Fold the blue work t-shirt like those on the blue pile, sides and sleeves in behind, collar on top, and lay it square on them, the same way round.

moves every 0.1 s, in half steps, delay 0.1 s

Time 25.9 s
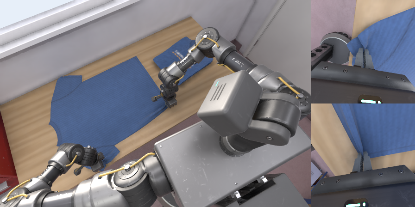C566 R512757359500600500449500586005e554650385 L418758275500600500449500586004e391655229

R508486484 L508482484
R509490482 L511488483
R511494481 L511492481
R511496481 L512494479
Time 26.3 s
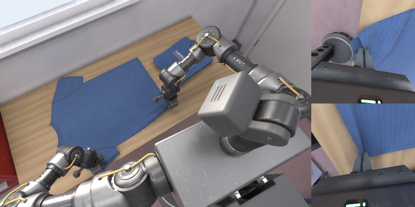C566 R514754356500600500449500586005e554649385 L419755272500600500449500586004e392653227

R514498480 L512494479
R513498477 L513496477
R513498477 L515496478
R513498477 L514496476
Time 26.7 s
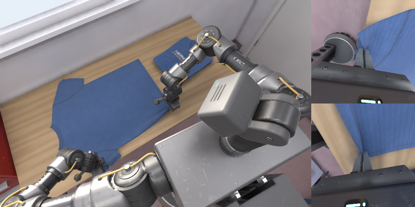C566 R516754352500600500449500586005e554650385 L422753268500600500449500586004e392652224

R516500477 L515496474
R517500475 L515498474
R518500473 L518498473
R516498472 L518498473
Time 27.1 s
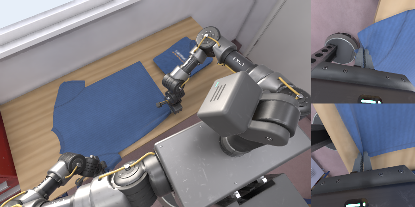C566 R519754348500600500449500586005e554650385 L424753263500600500449500586004e392650221

R518498473 L518498473
R517500475 L517498475
R515500478 L516500477
R511500481 L512500479
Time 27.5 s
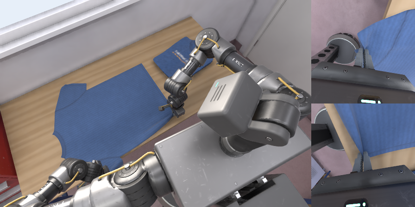C566 R522753343500600500449500586005e553651384 L427753259500600500449500586004e393649219

R509500486 L510500485
R506500492 L504500491
L502500496
R501500498
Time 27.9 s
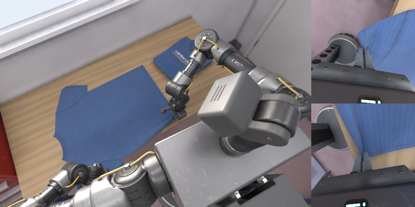C566 R524753340500600500449500586005e552652384 L429753256500600500449500586004e393648217

hold
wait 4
L502496501
R499498502 L499494502
R499496502 L498488504498500499500
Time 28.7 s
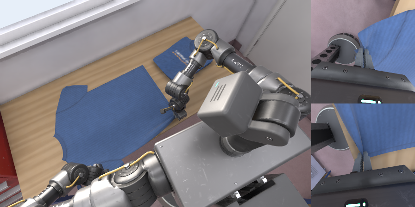C566 R524754340500600500449500586005e552652384 L429753256500600500449500586004e393648217

R498494504498500499500 L497484505
R498494504496500498500 L497480507498500499500
R497494505495500497500 L496476509496500498500
R497492505495500497500 L492472512
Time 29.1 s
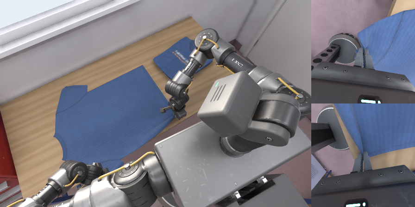C566 R523752341501600498449502586005e553651384 L429749257501600499449501586004e393646218

R497490505495500497500 L491468514496500498500
R497488507495500497500 L489466517496500498500
R496488509494500495500 L488464521495500497500
R495488511492500494500 L484462528495500497500
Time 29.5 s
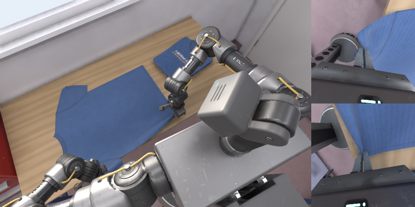C566 R523751342503600494449506586005e554649385 L427743260502600497449504586004e392645219

R495490511491500496500 L482460532495500497500
R492488512491500496500 L479460534495500497500
R491490514491500496500 L479464534495500497500
R491490514492500494500 L478468536495500497500
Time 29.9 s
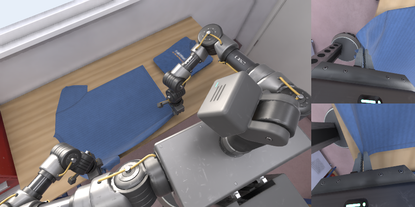C566 R521748344506599489449513585005e555647386 L423735266504600493449508585004e391645223

R493492514492500494500 L479470539495500497500
R493492514489500495500 L475474541495500497500e490492539
R493494514489500495500 L475478543495500497500e488478548
R492494516491500496500 L475480543495500497500e488470548
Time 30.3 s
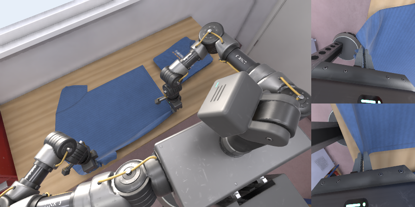C566 R520747346510598483450519584005e556646387 L419730272506599490449511585004e390645228

R491496514492500494500 L475482543495500497500e490474548
R491496514492500494500 L473484542495500497500e493484547
R491496514492500494500 L472488544495500497500e493486550
R492498516491500496500 L474492545495500497500e495486547
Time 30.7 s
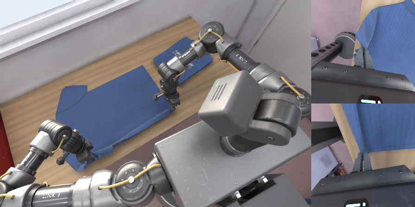C566 R518746350514596477451527583005e555645386 L413726282508599486449516585004e388640240

R492500516491500496500 L475496543495500497500e497488547
R492500516491500496500 L475500543495500497500e498488550
R490500515492500494500 L474502545495500497500e497488556
R491504514492500494500 L475508543495500497495e502484556
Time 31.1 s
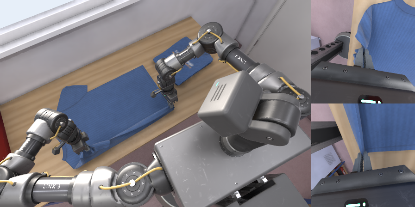C566 R516746352516594472452533581005e554645386 L409726289510598483449520584004e387638247

R491504514492500494500 L474510545495500497500e505486558
R493502514491500496500 L475512543495500497500e504484560
R494506513491500496500 L475518541496500498500e505486558
R494508513490500493500 L476520540496500498500e510488558
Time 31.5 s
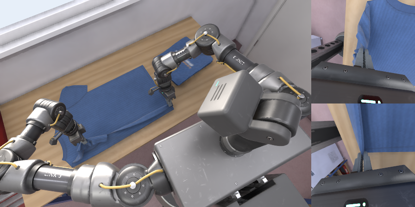C566 R515746355520592466453539579005e551646384 L404728298512597479450524583003e388635258

R491506514492500494500 L478522541495500497500e511492565
R492508512492500494500 L477528538495500497500e511504563
R494510513491500496500 L477530538495500497500e515512561
R494510513491500496500 L479532534496500498500
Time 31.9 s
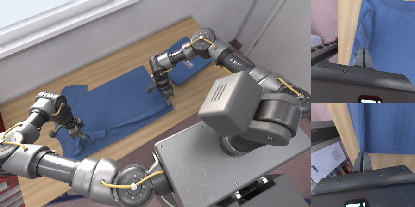C566 R513748358524588460455547576005e546649380 L399733307514596476450528582003e391635273

R495510511491500496500 L482534532495500497500
R495510511492500494500 L483538530
R496512509492500494500 L484540528495500496500
R496512509492500494500 L484540523
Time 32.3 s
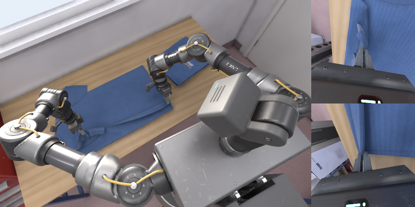C566 R512750360527585454457553573005e541652376 L395740313516595473451532581003e394640284

R495510506493500497500 L488538521496502498500
R496510505493500497500 L490534515496502498500
R498510504495500497500 L494530513496500498500
R498510504495500496500 L495528511
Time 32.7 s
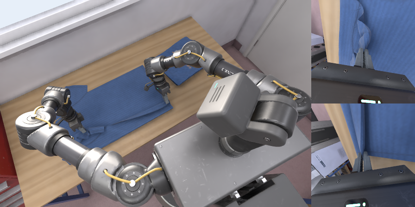C566 R511752361529582450458557570005e537655372 L393746316518594470452535581003e398645290

R498506504 L496526509498500499500
R498506504496500498500 L495522506
Re487512480 L496516505498500499500
R500504500498500499500 L498512504
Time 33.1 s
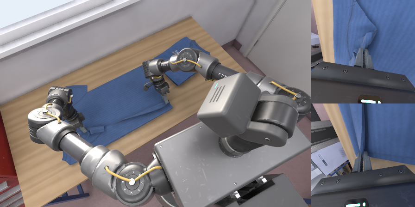C566 R510754362531580448459560569005e533659366 L391752318519593469452536580003e402650296

R500502500498500499500 L501508503498500499500
L500506500
R500500500
hold
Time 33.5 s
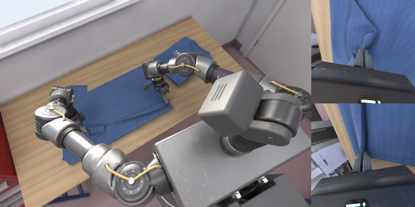C566 R510754362531579447460561568005e532660364 L391754319519593468453537580003e404651298

hold
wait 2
R500500500500500500503 L500500500500500500514
R500500500502500501506 L500500500500500500508
R500498500
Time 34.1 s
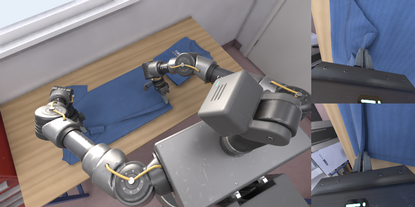C566 R510754362531579447460561568005e532660365 L391754319519593468453537580005e404651298

R501496503502500501509 L500498500499500502507
R500496504504500502500
R498496504505500503507 L500498504502500501515
R498496504505500503500 L498498504
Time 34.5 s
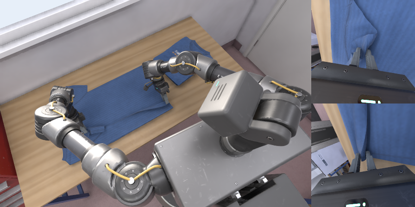C566 R510754363530580449459559569024e533658367 L391753319519593468452537580025e404651298

R498494504505498503506 L497496505502500501507
R497494505507498503500e509496513 L497496505503500504500
R497496507508500506503e516494521 L496496509505500504500
R495498511510500507500 L492496512509500504500
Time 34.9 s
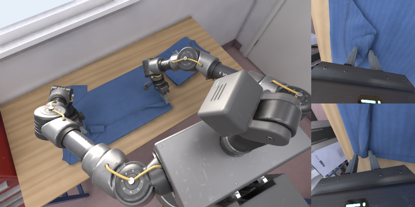C566 R510753364529583453457555571034e535657369 L391753320518594470452535580033e403650297

R492496516514500509503 L490496520511500505505
R488496521517500511500 L487496523512500508500
R485496526517500511503 L484494528512500508500
R483496530517500511500 L482492532514500509500
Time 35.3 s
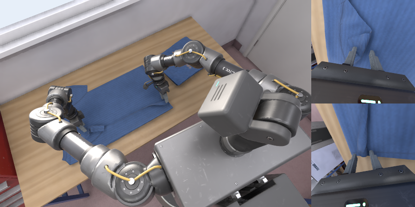C566 R508752367524589461454546576040e540653374 L388752324514596476450528582038e401649295

R482496529517500511503 L482494533514500507505
R482494529517500511500 L482494529514500507500
R482494529517500511500 L482492527514500509500
R482492527517500511500 L487490523512500508500
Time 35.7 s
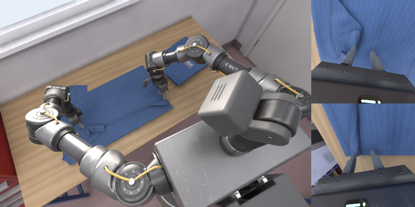C566 R505751372518594470452535580043e542651377 L385751329510598484450519584043e400648294

R485490526515500510500 L489488519510500507500
R487486523514500509500 L491486514509500504500
R486482520510500507503 L492482512507500503500
R484478519510500507500 L494478508
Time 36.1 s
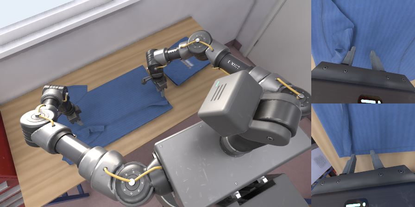C566 R501749378511598481450522583043e545647379 L383749333505600492449510585043e398645291

R484474519509500504500 L494474508504500502500
R485468517509500504500 L494468508504500502500
R485464517509500504500 L494462508504500502500
R486460515508500506500 L495460506503500504500
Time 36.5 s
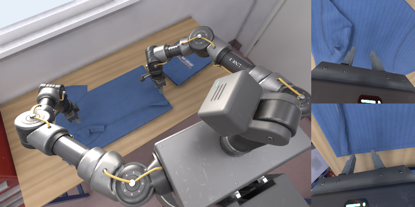C566 R498744381508599487449515585046e545642380 L381743335503600494449507586043e397641289

R486456515508500506500 L494456504503500504500
R486452515508500506500 L496452505504500502500
R484448514509500504500 L496450505504500502500
R482446514509500504500 L496448503504500502500
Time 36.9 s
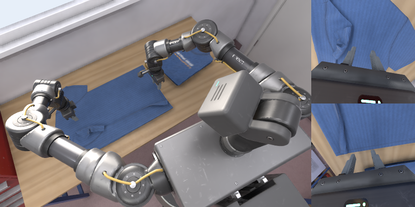C566 R496736384505600492448509585046e546637382 L380736336502600496449504586043e396637287

R483446512509500504500 L496448503504500502500
R486454511506500505500 L497454501504500502500
R489460508505500504500 L497462501
R492472507504500502500 L499472502502500501500
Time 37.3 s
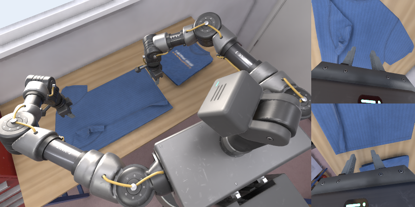C566 R492726386501600498448503586046e546630382 L379726336500600499449501586043e394632283

R496480505504500502500 L500482500
L500490500
hold
hold
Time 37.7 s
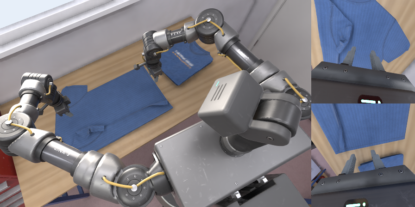C566 R491722387500600500448500586046e547627382 L379722336500600500449500586043e394629282

hold
L500502500
R500508500e500514500 L501508498e499508497
R500522500e500528500 L501522498e499522497
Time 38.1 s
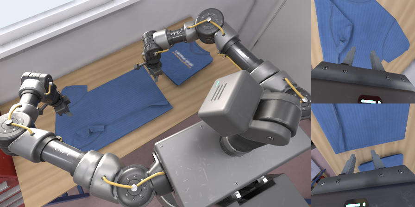C566 R491722387500600500448500586046e547627382 L379722337500600500449500586043e394629282

R500540500e500544500 L500540500e499540497
R499552502e498552499 L499554502e500550500
R500562500e498560499 L500564500e499558502
R500554500e498550499 L500552500e500550500
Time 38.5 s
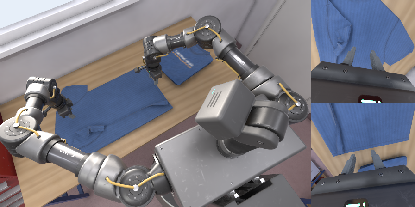C566 R491730387500600500448500586046e547634382 L379730336500600500449500586043e394636282

R500546500e500546500 L500544500e500546500
R502546501e500546500 L501544498e501546498
R503550499e500550500 L503550499e499550497
R500548500e500550500 L500548500e499550497
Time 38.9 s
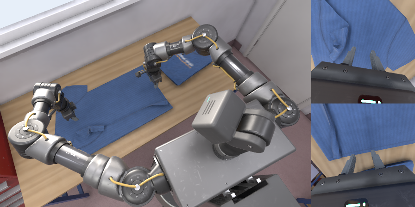C566 R491742387500600500448500586046e547647382 L379741336500600500449500586043e394648282

R500538500e502544501 L500538500e499544497
R500522500e502526501 L500522500e499526497
hold
hold
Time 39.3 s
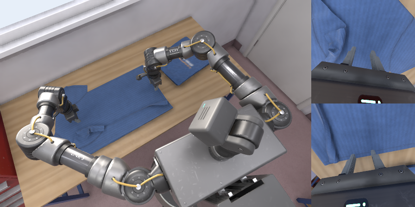C566 R491747388500600500448500586046e547652382 L379747336500600500449500586043e394654282

hold
hold
hold
B501500500
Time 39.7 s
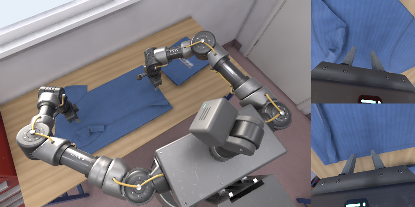C566 R491747387500600500448500586046e547652382 L379747336500600500449500586043e394654282

B509500500
B521500500
B535500500
B546500499
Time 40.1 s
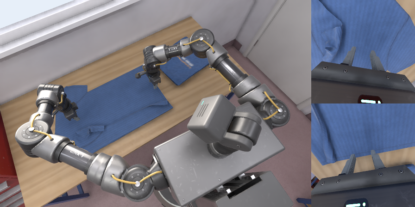C566 R488746394500600500448499586046e544652389 L376746343500600500448500586043e390654289

B556500499
B559500500
B559500500
B555500500
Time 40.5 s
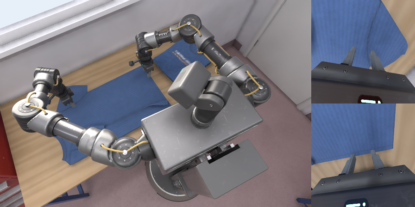C566 R478747415500600500448500586046e536652406 L366747364500600500449500586043e382654306

B548500500
B538500500
B524500499
B511500500
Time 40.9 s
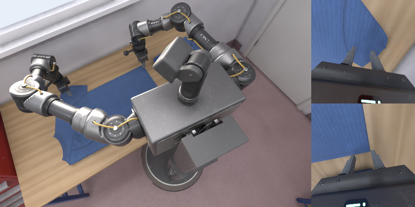C566 R470747433500600499448501586046e526652427 L358748382500600499449501586043e373654327

hold
hold
hold
hold
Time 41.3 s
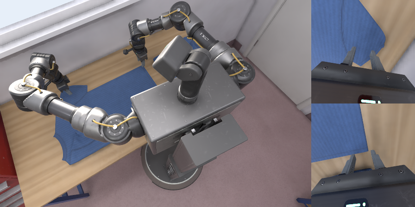C566 R470746432500600500448500586046e526652427 L358746381500600500449500586043e372654327

hold
hold
hold
R501502498500500500497 L497500501
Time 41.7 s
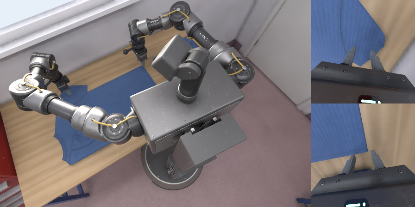C566 R470747433500600500448500586046e526652427 L358747382500600500449500586043e372654327

R501506498 L494504504500500500497
R500512496500500500497 L488508507
R501514494500500500493 L482510509500500500496
R501518494 L480514510
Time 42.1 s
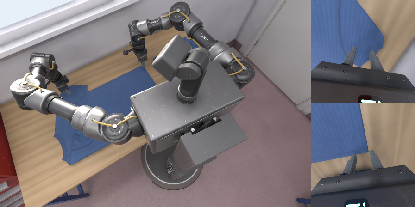C566 R470749432500600500448500586036e526653427 L356748383500600500449500586039e373655329

R501520494500500500496 L482516509
R500520496 L484518510
R499520497 L486518511502500501500
R501520498 L488520510
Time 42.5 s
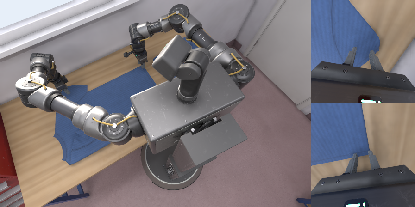C566 R470752431500600500448500586032e525656427 L352751385500600500449500586039e375658333

R501520498 L490522506502500501497
R500520500 L492522507
R500518500 L492522507
R502514501 L496518505
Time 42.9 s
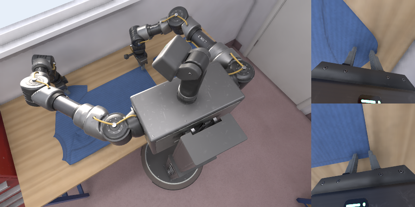C566 R470756431500600500448500586032e524659427 L351756386500600501449500586036e376661336

R500510500 L498512504
L499504502
hold
hold
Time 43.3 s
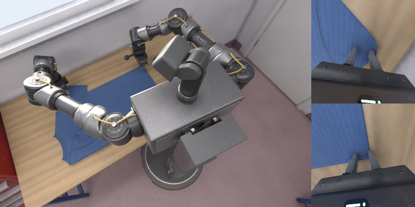C566 R470758431500600500448500586032e524660426 L350757387500600501449499586036e376662337

hold
L502500501
R502502501 L502504501
L500506500
L500508500
R500502500 L500508500
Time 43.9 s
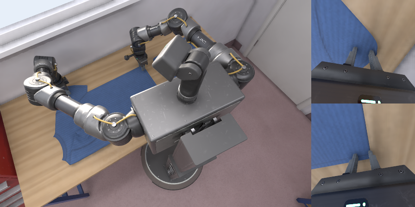C566 R470758431500600500448500586032e524660427 L350758387500600501449499586036e376663337

R500504500 L501508498
L501510498
hold
R498502499 L500508500498500499500
